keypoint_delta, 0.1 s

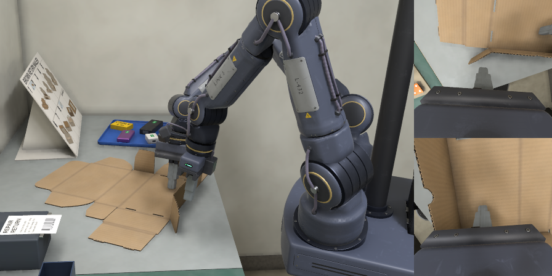R -76 615 1225, -9 97 -24, -94 -1 33, 0. L -22 541 1024, -16 99 6, 33 0 94, 0. Base. Camera 632, 1 36 93, 100 -4 0

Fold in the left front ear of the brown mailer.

R501512500502499499502500499 L500544501499500500499500500 B500500500
